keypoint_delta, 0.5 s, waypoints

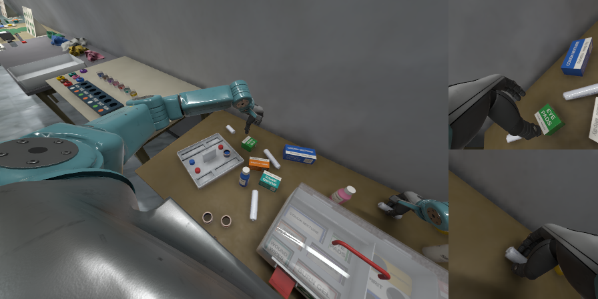R 624 574 186, 0 100 0, 76 0 66, 26, tips 15 27 124, 21 67 125, 4 68 125. L 128 456 514, -1 100 -1, -65 -1 -76, 70, tips 15 -4 124, 21 -89 125, 4 -89 125. Base. Camera 594, 0 77 64, 100 0 0

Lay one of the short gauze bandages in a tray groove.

R499491501507500503494500492t500504499i500494499m500496500 L500500500497500497503500503t500500500i500501500m500500500 B500500500
